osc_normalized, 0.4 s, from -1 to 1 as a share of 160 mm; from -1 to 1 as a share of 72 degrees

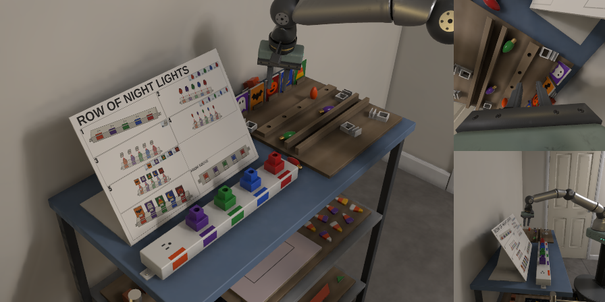R 739 -187 998, 9 -15 -98, 99 14 7, 28. Base. Camera 493 1015 1703, 24 -76 -61, -95 -30 0

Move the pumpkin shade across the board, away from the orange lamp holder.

[0.128, -0.536, -0.066, -0.043, -0.195, -0.297, 0.54, 0.000, 0.000, 0.000]
